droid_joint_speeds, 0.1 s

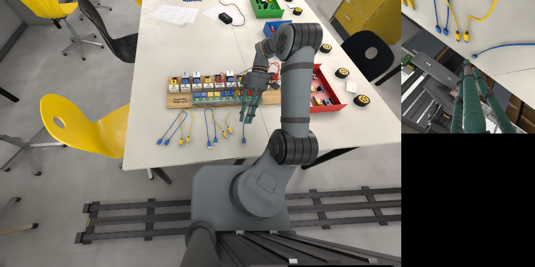R joints 40 -40 49 89 -25 112 -118, 382 -38 89, -75 20 -63, 62 -14 -77, 30. Torso joints 636. Base. Head 0 63. Camera 3 168 699, 45 0 -89, 0 -100 0

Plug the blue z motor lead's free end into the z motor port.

[-0.26, 0.18, 0.60, -0.25, -0.28, 0.17, -0.36, 0.76, 0.000, 0.000, 0.000, 0.00, 0.00, 0.00]
